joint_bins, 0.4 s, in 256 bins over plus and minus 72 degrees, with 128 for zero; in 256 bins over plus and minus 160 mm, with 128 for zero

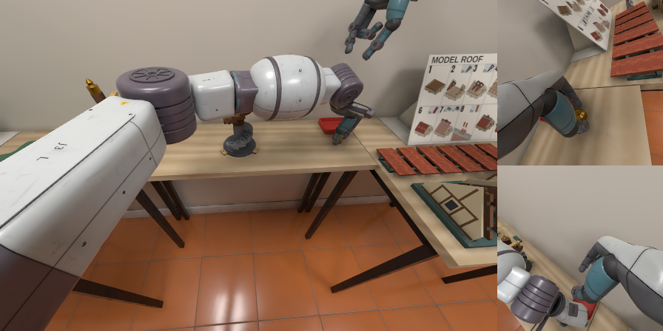R joints 141 64 -83 91 -75 71 -165, 788 -343 306, -10 27 -96, 94 34 0, 22, tips 21 28 153, 23 88 155, 9 54 93. L joints 124 -4 -93 72 72 -51 27, 760 -393 21, 1 -2 -100, -56 83 -2, 21, tips 21 -29 153, 22 -87 155, 9 -55 93. Torso joints 284. Base. Camera 256 -5 432, 68 -4 -73, -6 -100 0

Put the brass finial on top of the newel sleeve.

128 128 128 128 128 128 128 48 128 128 128 128 128 128 128 128 128 128 129 128 129 128 128 128 47 128 128 128 128 128 128 128 128 128 128 128 128 128
